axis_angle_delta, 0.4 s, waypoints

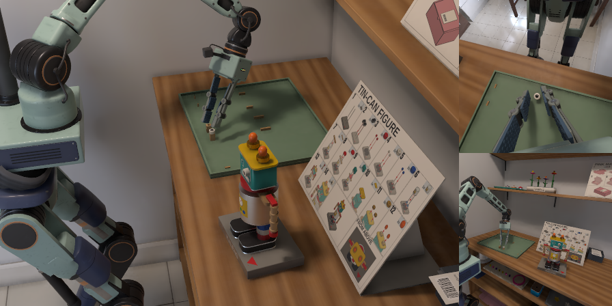R 442 69 76, -42 -28 -86, -55 83 0, 29. Base. Camera 222 -1551 1012, 14 83 -54, 98 -18 -4

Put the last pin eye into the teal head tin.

position: 0.0 -0.1 -2.0; rotation: 0.79 -0.61 0.00 0.5
base: 0.0 0.0 0.0
